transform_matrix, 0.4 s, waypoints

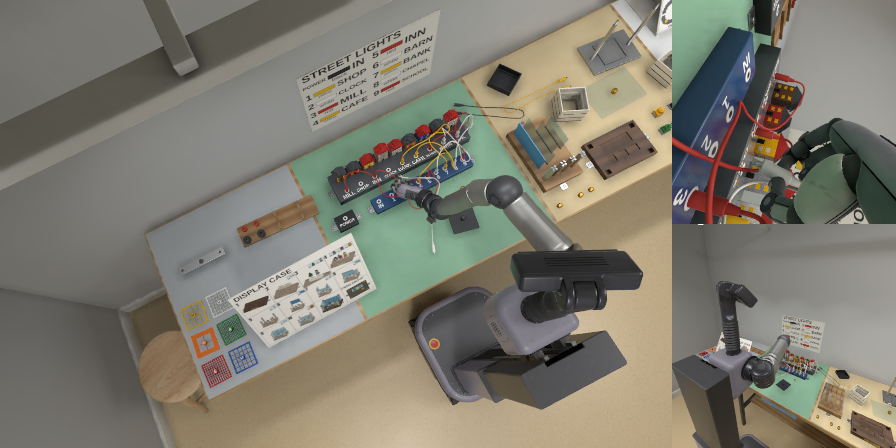R 611 45 82, 78 -23 -58, 43 88 22, 1, tips 14 29 90, 16 46 91, 5 38 53, -8 36 47. Base. Camera 112 383 1687, 28 -4 -96, -44 -89 -9
matrix: -0.454 0.426 0.782 0.611 0.420 0.877 -0.233 0.045 -0.785 0.223 -0.577 0.082; gripper: 0.001; thumb: 0.014 0.029 0.090; index: 0.016 0.046 0.091; middle: 0.005 0.038 0.053; ring: -0.008 0.036 0.047
base: 0.000 0.000 0.000

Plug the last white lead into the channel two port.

matrix: -0.429 0.452 0.782 0.614 0.431 0.863 -0.263 0.047 -0.794 0.224 -0.565 0.070; gripper: 0.000; thumb: 0.016 0.039 0.085; index: 0.018 0.036 0.086; middle: 0.005 0.038 0.052; ring: -0.008 0.036 0.046
